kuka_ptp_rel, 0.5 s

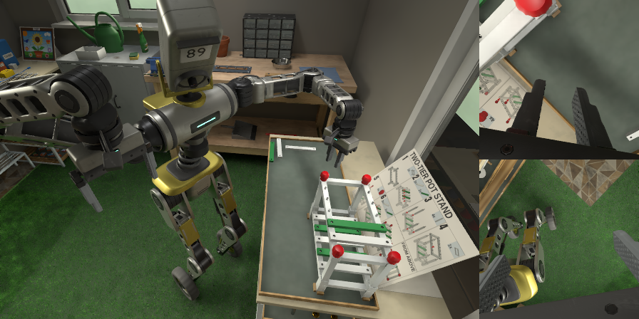R joints 20 128 16 117 -39 102 -148, 247 -319 473, 0 0 -100, 0 -100 0, 110. L joints 91 66 -84 106 92 -95 114, 423 314 247, 1 0 -100, -96 28 -1, 30. Torso joints 439. Base. Camera 651 -405 844, -53 54 -66, 72 69 -1

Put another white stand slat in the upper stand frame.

L: PTP_REL {A1 -8.10, A2 26.98, A3 -2.04, A4 16.52, A5 -3.73, A6 9.17, A7 13.32}
